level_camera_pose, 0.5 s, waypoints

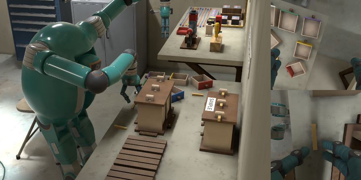R -32 837 1592, 4 100 -1, 98 -4 -22, 22, tips 0 -20 145, 12 19 146, -12 19 146. L 153 601 1971, 0 100 0, 4 0 100, 126, tips 0 75 145, 12 -74 147, -12 -74 147. Base. Camera 885, -1 44 90, 100 2 0
R492709648504600499598496478022t500500500i500500500m500500500 L538650743500600500504500600126t500500500i500500500m500500500 B500500500

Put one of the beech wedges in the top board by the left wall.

R492716648504600499598496478017t500504500i500496500m500497500
